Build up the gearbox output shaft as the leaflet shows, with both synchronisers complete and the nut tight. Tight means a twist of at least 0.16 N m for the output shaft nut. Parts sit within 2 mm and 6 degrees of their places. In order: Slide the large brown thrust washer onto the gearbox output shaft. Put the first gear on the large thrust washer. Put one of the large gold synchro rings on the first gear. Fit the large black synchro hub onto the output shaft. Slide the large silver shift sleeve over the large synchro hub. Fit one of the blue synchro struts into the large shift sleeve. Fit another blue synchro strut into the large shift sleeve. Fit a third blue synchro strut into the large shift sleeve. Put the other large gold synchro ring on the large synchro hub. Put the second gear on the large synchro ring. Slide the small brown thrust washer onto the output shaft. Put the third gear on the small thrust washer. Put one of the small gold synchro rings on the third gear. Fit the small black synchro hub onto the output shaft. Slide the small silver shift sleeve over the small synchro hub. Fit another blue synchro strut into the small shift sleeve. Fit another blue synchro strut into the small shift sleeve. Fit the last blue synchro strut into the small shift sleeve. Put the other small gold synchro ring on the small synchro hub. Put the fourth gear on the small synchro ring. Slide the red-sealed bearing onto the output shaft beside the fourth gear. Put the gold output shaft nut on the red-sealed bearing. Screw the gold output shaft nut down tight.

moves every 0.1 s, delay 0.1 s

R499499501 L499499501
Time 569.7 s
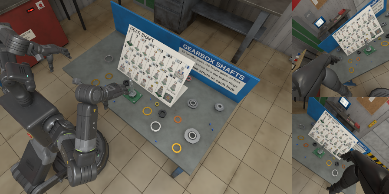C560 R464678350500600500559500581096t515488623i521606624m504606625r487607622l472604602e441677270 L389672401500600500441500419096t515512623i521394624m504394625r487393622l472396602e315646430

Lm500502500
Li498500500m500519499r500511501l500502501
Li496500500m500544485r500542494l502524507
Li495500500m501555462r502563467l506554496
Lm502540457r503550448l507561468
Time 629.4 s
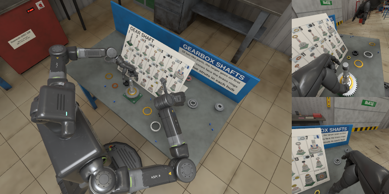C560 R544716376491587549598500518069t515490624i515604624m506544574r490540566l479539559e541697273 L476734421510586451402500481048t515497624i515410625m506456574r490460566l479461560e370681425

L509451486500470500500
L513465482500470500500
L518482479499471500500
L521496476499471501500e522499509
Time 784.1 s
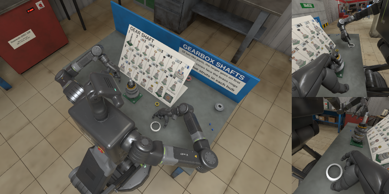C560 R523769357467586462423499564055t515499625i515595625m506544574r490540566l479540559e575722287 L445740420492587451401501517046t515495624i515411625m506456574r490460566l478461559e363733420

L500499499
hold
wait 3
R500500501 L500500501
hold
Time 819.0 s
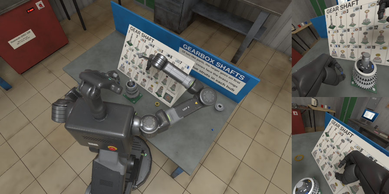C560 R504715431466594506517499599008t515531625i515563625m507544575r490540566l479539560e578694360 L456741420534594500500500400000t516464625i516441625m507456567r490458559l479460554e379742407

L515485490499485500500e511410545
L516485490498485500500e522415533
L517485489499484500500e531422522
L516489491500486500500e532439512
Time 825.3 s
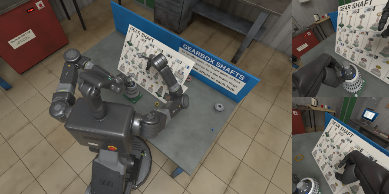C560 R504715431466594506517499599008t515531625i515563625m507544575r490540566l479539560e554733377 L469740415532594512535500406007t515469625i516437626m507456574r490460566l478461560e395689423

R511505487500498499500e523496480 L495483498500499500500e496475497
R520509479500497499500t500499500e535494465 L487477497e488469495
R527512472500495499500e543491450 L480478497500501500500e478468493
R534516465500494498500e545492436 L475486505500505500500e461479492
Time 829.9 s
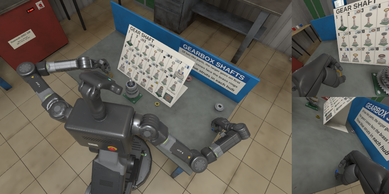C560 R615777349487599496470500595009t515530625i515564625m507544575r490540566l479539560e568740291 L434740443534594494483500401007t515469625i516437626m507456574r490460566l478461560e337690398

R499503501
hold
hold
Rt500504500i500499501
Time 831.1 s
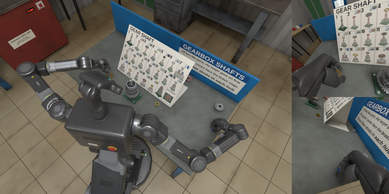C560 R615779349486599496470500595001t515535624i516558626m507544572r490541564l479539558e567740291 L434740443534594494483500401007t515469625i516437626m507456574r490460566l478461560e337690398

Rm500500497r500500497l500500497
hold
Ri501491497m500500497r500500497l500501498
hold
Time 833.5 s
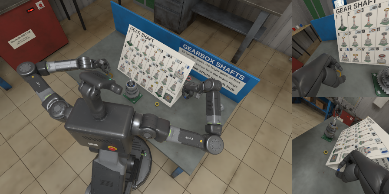C560 R560736392491599489426501568000t515536625i516558626m507544566r490541559l478540554e586709309 L434741443534594494483500401007t515469625i516437626m507456574r490460566l478461560e337690398

R444486530501489501500e505404531
R444491529501489501500e495411541
R440495529501488501500e488430551
R438497529501488501500e484450555
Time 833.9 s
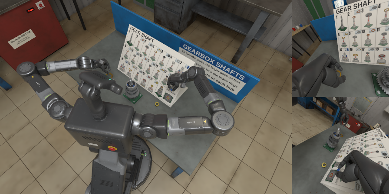C560 R537732402493599487416501555000t515536625i516558626m507544566r490541559l478540554e585674325 L434740443534594494483500401007t515469625i516437626m507456574r490460566l478461560e337689398

R437498528501488501500
R438499527501489501500
R438499527502489501500
R439499527502488501500e474492558
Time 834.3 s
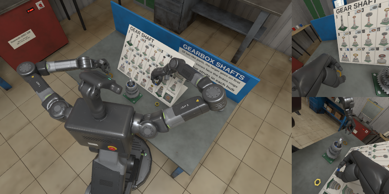C560 R512732413495599486408501540000t515536625i516558626m507544566r490541559l478540554e575661349 L434740444534594494483500401007t515469625i516437626m507456574r490460566l478461560e337690398

R439498527502488501500e474504557
R440498526501489501500e472508554
R444499524501490501500e470511550
R452501519501491501500e472510541
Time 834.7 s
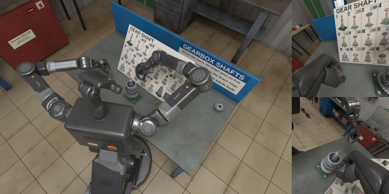C560 R488731422497599486403501525000t515536625i516558626m507544566r490541559l478540554e563663370 L434741444534594494483500401007t515469625i516437626m507456574r490460566l478461560e337689398

R463507512501493501500e480517532
R476512505501495501500e491522521
R488515498501498501500e499520511
R496512496
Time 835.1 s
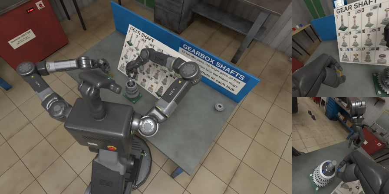C560 R476736425498599486402500517000t515536625i516558626m507544566r490541559l478540554e558670380 L433741444534594494483499401007t515469625i516437626m507456574r490460566l478461560e337690398

hold
hold
hold
hold
hold
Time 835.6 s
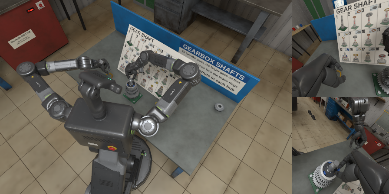C560 R476738424497599486402500518000t515536625i516558626m507544566r490541559l478540554e558671380 L434740444534594494483500401007t515469625i516437626m507456574r490460566l478461560e337690398

R501499498
R502499497
hold
hold
hold
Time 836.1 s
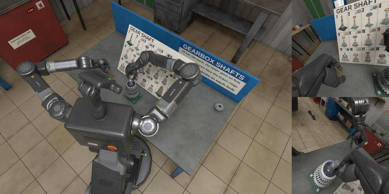C560 R477738424497599486402500518000t515536625i516558626m507544566r490541559l478540554e558670380 L434741444534594494483500401007t515469625i516437626m507456574r490460566l478461560e337690398

R500502499
R500504499
R500505499
R500504499
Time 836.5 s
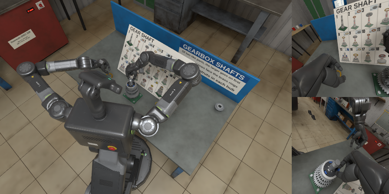C560 R477739424497599486402500518000t515536625i516558626m507544566r490541559l478540554e558671380 L434741444534594494483500401007t515469625i516437626m507456574r490460566l478461560e337690398

R500503498
R500502498
hold
R501500499
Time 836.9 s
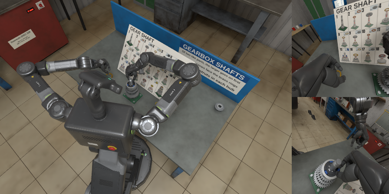C560 R476740424497599486402500518000t515536625i516558626m507544566r490541559l478540554e558672380 L434741444534594494483500401007t515469625i516437626m507456574r490460566l478461560e337690398

hold
hold
Rt501505499i501496499
Rt500499500i500499500
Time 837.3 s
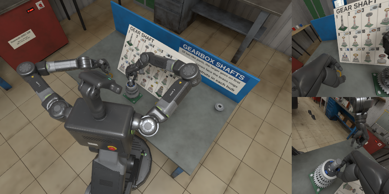C560 R476740424497599486402500518001t515535625i516558626m507544566r490541559l478540554e558672380 L434741444534594494483500401007t515469625i516437626m507456574r490460566l478461560e337690398

Ri500501500
Rt500498500i500501500
Rt500498500i500502500
Rt500498500i499503500
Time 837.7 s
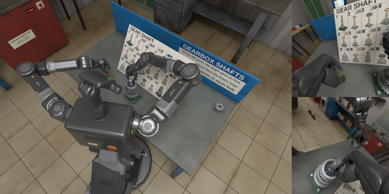C560 R477741424497599486402500518004t515533625i516560626m507544566r490541559l478540554e558672380 L434741444534594494483500401007t515469625i516437626m507456574r490460566l478461560e337690398

Rt500497499i499504499m500500502r500500502l500500502
R500499499i500503499m500499505
Ri500501500m500500505l500500503
Rt500499500m499500505r500500502
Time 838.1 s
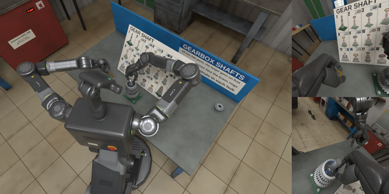C560 R476741424497599486402500518008t515530624i515563625m507543571r490541561l478540556e558672380 L434741444534594494483500401007t515469625i516437626m507456574r490460566l478461560e337690398

Rt500501500m499500502r500500502
Rt500501500m500500502r500500502l501500501
Rr500500502
Rr500500502l500500501
Rm500500501l500499501
Rr500499501
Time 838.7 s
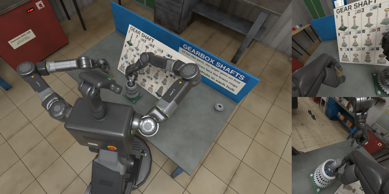C560 R476741424497599486402500518007t515531624i515563626m507543574r490541565l478540559e558672380 L434741444534594494483500401007t515469625i516437626m507456574r490460566l478461560e337690398

Rr500499501 Lt500504500i499494501
Rl501499501 Lt499517502i498480502
Lt500532501i499466500
Lt500536498i500465497
Lt501526496i501477496
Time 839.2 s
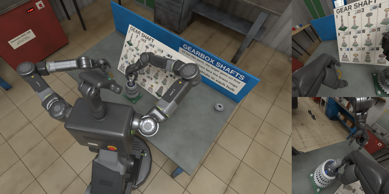C560 R476741424497599486402500518007t515531624i515563626m507543574r490540566l479539560e558672380 L434741444534594494483500401053t515499626i514404626m507456574r490460566l478461560e337690398

hold
hold
hold
Lt500501500
hold
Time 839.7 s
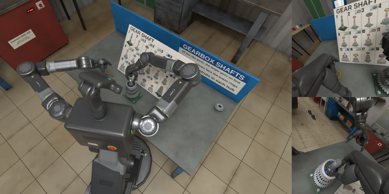C560 R476741424497599486402500518007t515531624i515563626m507543574r490540566l479539560e558672380 L434741444534594494483500401071t515512623i515394624m507456574r490460566l478461560e337690398

hold
R501491500500501500500 L498504503500502500500t500492502i500502501
R502483502 L494510508500505498500t500488502i500508502
R503477509 L490518513500509497500t500489501i500511502
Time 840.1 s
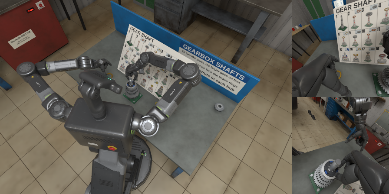C560 R477738424497599486402500519007t515531624i515563626m507543574r490540566l479539560e558670380 L433742445535594493481500402063t515505625i515398625m507456574r490460566l478461560e337691397

R505477513500501500500t500498500i500502499 L488523517499513496500t500491499i500512501
R509482510500503500500t500492500i500507499 L486528522498516495500t500492494i500511494
R513489502500506500500t500487500i500513500 L484531525498517494500t500492492i500510490
R520494493499510500500t500484500i499517500 L483533526498517494500i500504494
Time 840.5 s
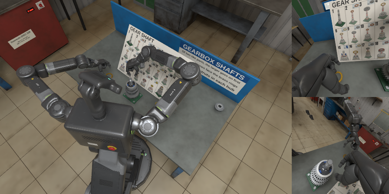C560 R480731428497599486403500523017t515524624i515570625m507544574r490540566l479539560e559668378 L427754453538591483461499408042t515493620i515415620m507456574r490460566l478461560e335696396

R527495485498515501500t500482500i500518500 L484531525499516495500t500498496i500501497
R536495478498519501500t500482500i500517500 L486528523499516495500t502500498i500500498e511529509
R545495472497523501500t500486500i500513500 L487526520498515495500t500500499e513533508
R551495469497526501500 L490521516498512496500t498500499i500500499e514528508
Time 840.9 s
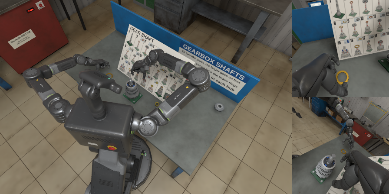C560 R493729421492599485411500546050t515503625i515591626m507544574r490540566l479539560e570666363 L421766463540587471442500419040t517491616i515416616m507456574r490460566l478461560e338706399

R554495468497528502500 L493515511499508498500t499500499e512518507
R554495467497529503500 L496509506500505499500e509509506
R554494466497528503500e526531427
R553495467497528502500e521546429
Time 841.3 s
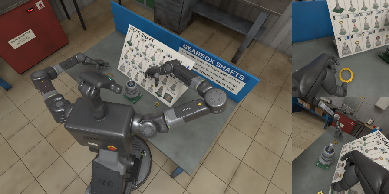C560 R515727408482597486436499577054t515499624i515594625m507544574r490540566l479539560e583672334 L419770466540586467436500424039t515491615i515416616m507456574r490460566l478461560e342711401

R553496468497528502500e515565433
R553498469498529503500
R553500471498528503500 L500499500
R554502474498528502500
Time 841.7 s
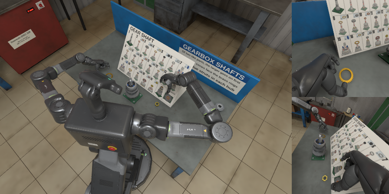C560 R535727397472596493471499596054t515499624i515594625m507544574r490540566l479539560e586703309 L419770466539586467436500423039t515491615i515416616m507456574r490460566l478461560e342711401

R554504476498528502500e480565471
R554507477498529502500e478551472
R554510478499529503500e477539474
R555512480499529503500
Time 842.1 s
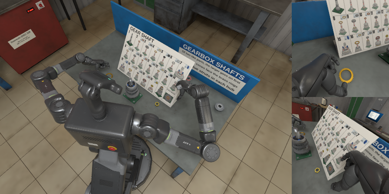C560 R556729389467594504510499599054t515499624i515594625m507544574r490540566l479539560e578727298 L419770466539586467436500423039t515491615i515416616m507456574r490460566l478461560e342711401

R555514482499529503500
R554516485500529502500
R553518487501529502500
R553521489501529502500
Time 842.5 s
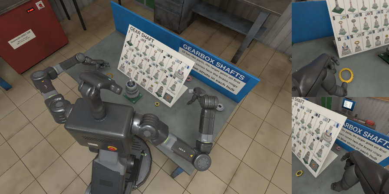C560 R577736384466592519549500587054t515499624i515594625m507544574r490540566l479539560e570737291 L419770466539586467436500423039t515491615i515416616m507456574r490460566l478461560e342711401

R552523492501529502500
R552525494501529502500
R552528496502529502500
R552530498502529501500e494508500
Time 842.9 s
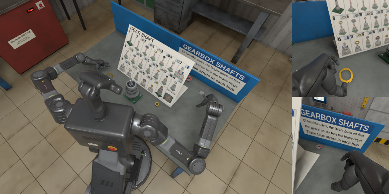C560 R598746382473590533578501562054t515499624i515594625m507544574r490540566l479539560e565742289 L419770466539586467436500423039t515491615i515416616m507456574r490460566l478461560e342711401

R551532500502529501500
R550532501503529500500
R549532502503529500500
R545530502502526500500
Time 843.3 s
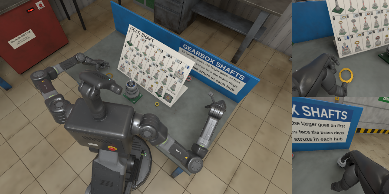C560 R618759384486588545596501527054t515499625i515594625m507544574r490540566l479539560e563746292 L419770466539586467436500423039t515491615i515416616m507456574r490460566l478461560e342711401

R539524501502522500500
R531519500502518499500
R522513500501513499500
R513507500500508499500
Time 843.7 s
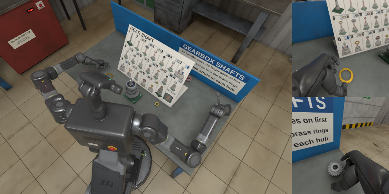C560 R631768385498587550600501502054t515499625i515594625m507544574r490540566l479539560e563750298 L419770466539586467436500423039t515491615i515416616m507456574r490460566l478461560e342711401

hold
R501500499
hold
hold
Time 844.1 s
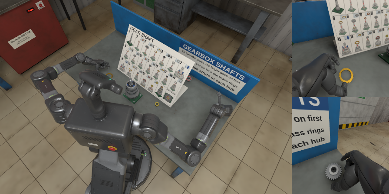C560 R633768385500587550600500499054t515499625i515594625m507544574r490540566l479539560e563750299 L419770466539586467436500423039t515491615i515416616m507456574r490460566l478461560e342711401

hold
hold
R499498500
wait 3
L504504498
L508510496
L513518493
L513521493
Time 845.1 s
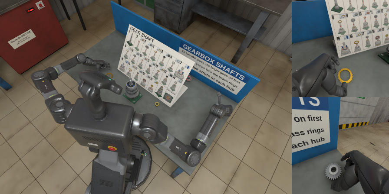C560 R633768385500587550600500499054t515499625i515594625m507544574r490540566l479539560e563750299 L421773465539586467436500423039t515491615i515416616m507456574r490460566l478461560e343713402

L510521495
L505517498
L501512500
L499508500t500497497i500503496
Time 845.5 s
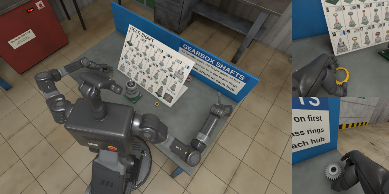C560 R633768385500587550600500499054t515499625i515594625m507544574r490540566l479539560e563750299 L425781463539586467436500423039t515491615i515416616m507456574r490460566l478461560e345717402

L499505499t501491491i501508491
R499499500 L500503499t501488492i501511492
L500501500t499499501i500501501
Lt498497503i501508502m500500498r500499498l501500498
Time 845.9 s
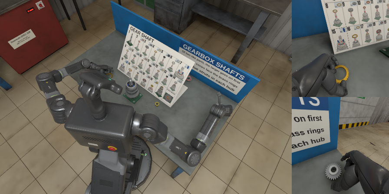C560 R633768385500587550600500499054t515499625i515594625m507544574r490540566l479539560e563750299 L425783463539586467436500423034t517486609i515417610m507456574r490460566l478461560e346718402

Lt498493502i501511501m500500497r500500497
Lt500491499m500500497r500500497l501500497
Lt500490498i501510498m500500497r500500497
Lm500500497r500500497l501500497
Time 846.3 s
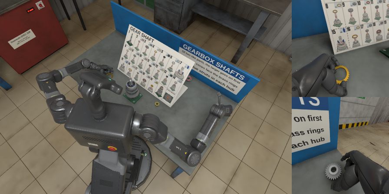C560 R633768385500587550600500499054t515499625i515594625m507544574r490540566l479539560e563750299 L425783463539586467436500423034t515487612i515419613m507456571r490460563l479461557e346718402

Lm500500497r500500497
L499499500m500500497r500500497l500500498
L499497500m500500497r500499497l500500498
L499493500
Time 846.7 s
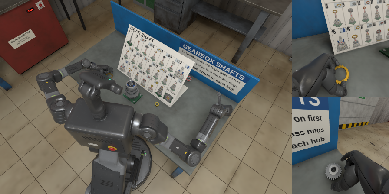C560 R633768385500587550600500499054t515499625i515594625m507544574r490540566l479539560e563750299 L425783463539586467436500423034t515487612i515419613m507456567r490460560l479461554e346717402

L500488499m500500497r500499498l500499498
L503482496500502500500e498488502
L507475492500506500500
L514467487500510500500m500499499r500499499l500499499
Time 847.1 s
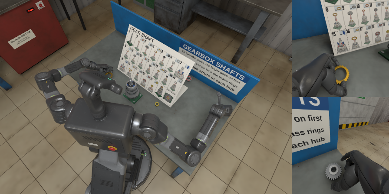C560 R633768385500587550600500499054t515499625i515594625m507544574r490540566l479539560e563750299 L426778462539586467434500425034t515487612i515419613m507456564r490459557l479460552e345713403

L522463481500514500500
L528459475500518500500
L531456472500520500500r499499499l500499500e511482512
L532455471500520500500
